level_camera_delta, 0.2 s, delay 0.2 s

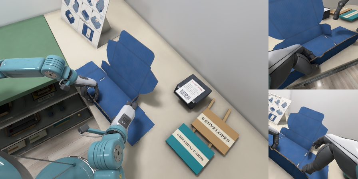R -38 543 208, -18 90 40, 65 -20 73, 78, tips 15 0 124, 21 93 126, 4 93 125. L -183 622 308, 7 89 -45, -77 -24 -59, 0, tips 18 -39 122, 25 -51 123, 4 -52 123. Base. Camera 644, 2 86 51, 100 -2 0

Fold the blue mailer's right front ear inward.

R486494472521476472499t500500500i500499499m500500500 L496516498500501503500t501472487i495513494m500505498
